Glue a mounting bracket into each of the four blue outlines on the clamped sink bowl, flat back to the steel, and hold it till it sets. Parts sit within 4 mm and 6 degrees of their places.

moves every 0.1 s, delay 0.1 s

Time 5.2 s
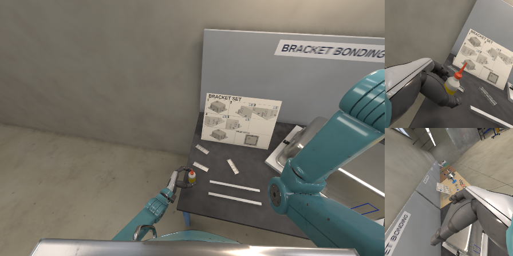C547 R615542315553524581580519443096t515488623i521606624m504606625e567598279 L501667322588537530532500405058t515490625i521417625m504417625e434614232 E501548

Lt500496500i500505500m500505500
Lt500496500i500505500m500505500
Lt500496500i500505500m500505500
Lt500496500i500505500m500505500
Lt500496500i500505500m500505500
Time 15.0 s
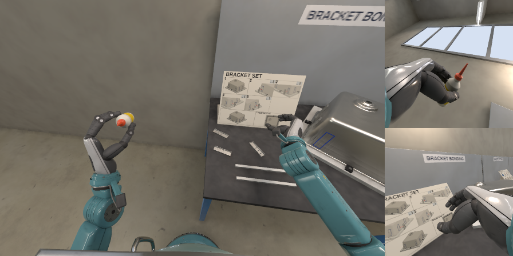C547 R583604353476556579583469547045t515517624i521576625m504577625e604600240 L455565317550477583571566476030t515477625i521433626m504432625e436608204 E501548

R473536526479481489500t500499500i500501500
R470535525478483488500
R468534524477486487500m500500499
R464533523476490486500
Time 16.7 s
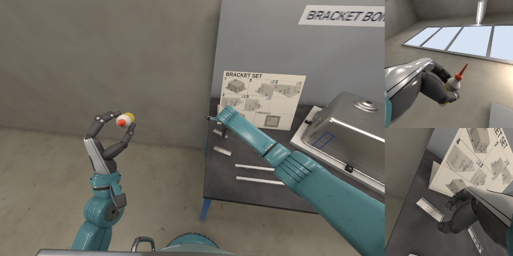C547 R548640372500600499558501581044t515517625i521576625m504577625e571586289 L455565317550477583571566476030t515477625i521433626m504432625e436608204 E501548

R499505502t500503500i500498500m500497500
R499505502t500508499i500495500m500497500
R499505502t499497501i500501501
R499505502501501500500i500501500
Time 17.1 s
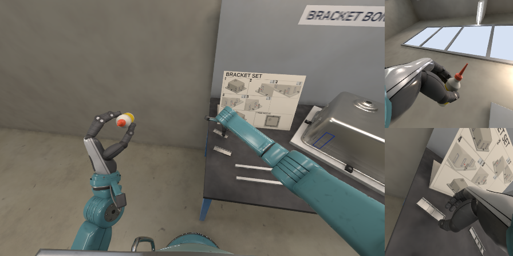C547 R547642373500600499559501581032t516525624i521571625m504573625e569586289 L455565317550477583571566476030t515477625i521433626m504432625e436608204 E501548

R499505502i500502500
R499506501t500498500
R499505502
R499505502
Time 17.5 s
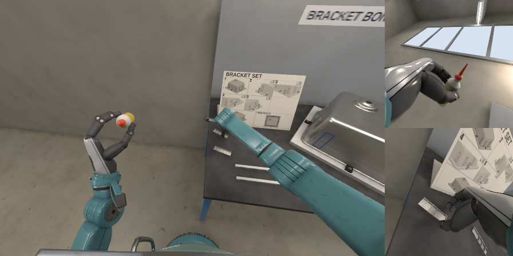C547 R547645374500600500560500580037t515521625i521573625m504573625e567585290 L455565317550477583571566476030t515477625i521433626m504432625e436608204 E501548

R500505501
R500505500
R500505500
R500505500
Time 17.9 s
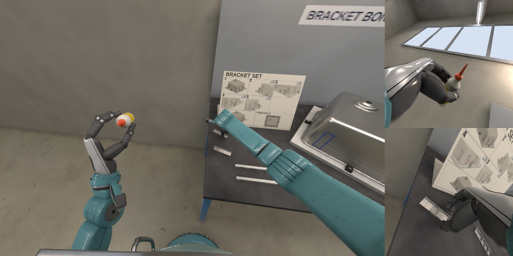C547 R547647374500600500560500580037t515521624i521573625m504573625e566585290 L455565317550477583571566476030t515477625i521433626m504432625e436608204 E501548

R500504500
R500503500
R500503500
hold
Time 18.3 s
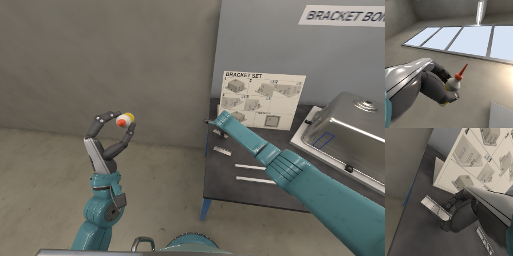C547 R547649374500600500560500580037t515521624i521573625m504573625e565586290 L455565317550477583571566476030t515477625i521433626m504432625e436608204 E501548

R500502499
R500503499
R500500500
hold
hold
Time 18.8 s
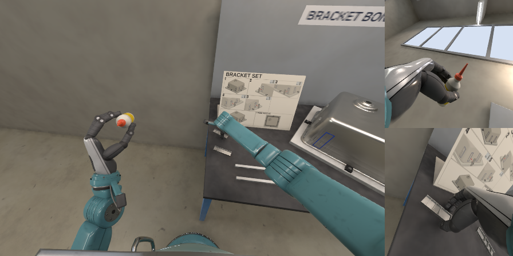C547 R547649374500600500560500580037t515521624i521573625m504573625e565586290 L455565317550477583571566476030t515477625i521433626m504432625e436608204 E501548

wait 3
Rt500502500i500499500m500499500
Rt500505500i500495500m500496500
Rt500505500
Rt500505500i500495500m500496500
Rt500504500i500495500m500496500
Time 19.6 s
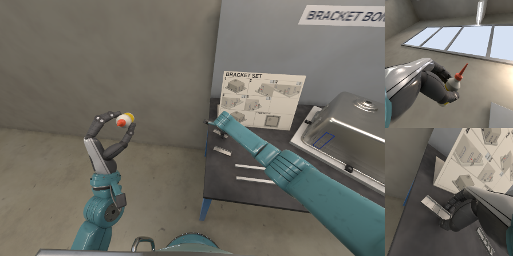C547 R547649374500600500560500580029t515525624i521569625m504569625e565586290 L455565317550477583571566476030t515477625i521433626m504432625e436608204 E501548

Rt500504500i500495500m500496500
Rt500504500i500495500m500496500
R501500500t500501500i500499500m500501501
Rt500506499i500497499m500500499
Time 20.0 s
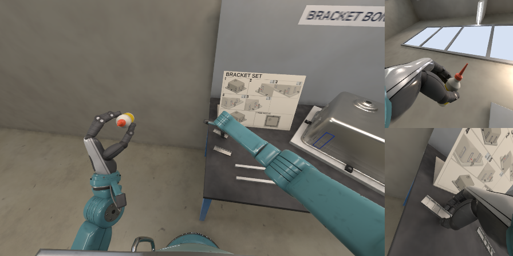C547 R547649374500600500560500580024t515527625i521565626m504566625e565586290 L455565317550477583571566476030t515477625i521433626m504432625e436608204 E501548

Rt501511497i500494498m500498499
Rt501514496i500491497m500496498
Rm500496499
Rt501513496i499490497m500495499
hold
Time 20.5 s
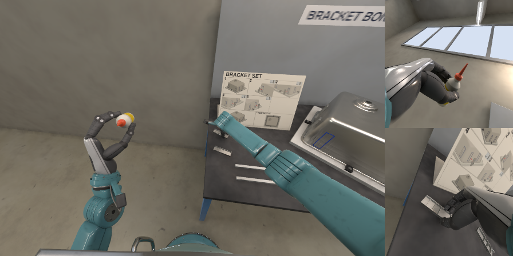C547 R547649374500600500560500580022t515529624i522565625m504566625e565586290 L455565317550477583571566476030t515477625i521433626m504432625e436608204 E501548

hold
R500496500
R500491500
R500483500
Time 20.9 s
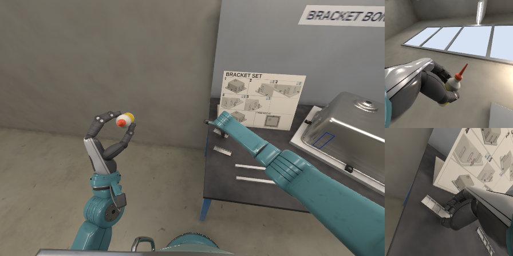C547 R547648374500600500560500580021t515529624i521565625m504566625e566586290 L455565317550477583571566476030t515477625i521433626m504432625e436608204 E501548

R500478499501500501500
R500474498505497511500
R500474495509494521500
R501473492511493525500
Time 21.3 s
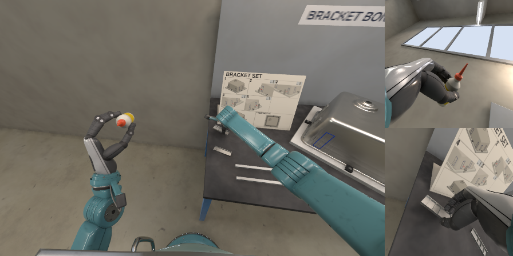C547 R547638374489599505557502582021t515529624i521565625m504566625e577589285 L455565317550477583571566475030t515477625i521433626m504432625e436608204 E501548

R498472491512492526500 L501500501
R494473489511491527500e536509473 L505500506502497503500
R492474486510491527500 L511500511505493508500
R490474484509491527500 L518500518507489514500
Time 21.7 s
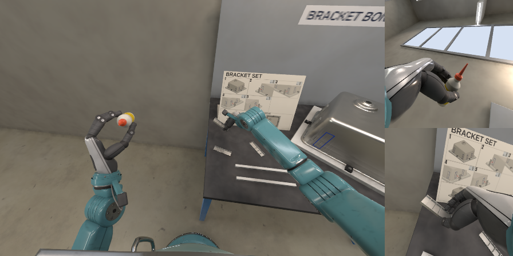C547 R543626370452586517545508589021t515529624i521565625m504566625e592593273 L457565319549477584569569479030t515477625i521433626m504432625e439610207 E501548

R487474482509490528500 L524499523508486518500
R484475480508490528500 L526497523507484521500e513508531
R482475478507490528500 L526495520506484523500e503506529
R479474475507490528500 L525495518505486524500
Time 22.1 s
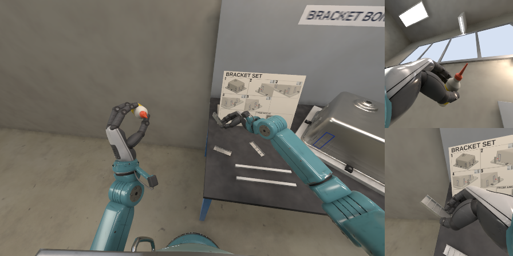C547 R536614361420557517528511596021t515529624i521565625m504566625e599596263 L466564328536479591549587501030t515477625i521433626m504432625e444613220 E501548

R476475473506491528500 L523496516505487525500
R475476472505491528500 L522497515505489526500
R473475471505491529500 L520497513505491526500
R472474470504492529500 L518498512506492526500
